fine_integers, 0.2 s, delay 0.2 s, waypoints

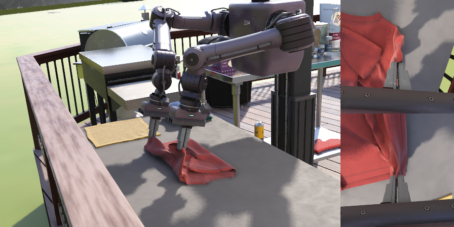R 538 -18 857, 26 0 -96, 96 0 26, 2. L 536 252 903, 27 0 -96, 96 -1 27, 2. Base. Camera 991 1312 1375, -35 -89 -30, -92 39 -7
53849,-1808,85707,20810,20798,2858,247,53572,25213,90269,20817,20713,2850,218,0,0,0

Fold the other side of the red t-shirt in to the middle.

52454,-1834,85421,20581,20590,3184,52,50238,25218,89299,20603,20506,3161,0,5,-2,-3
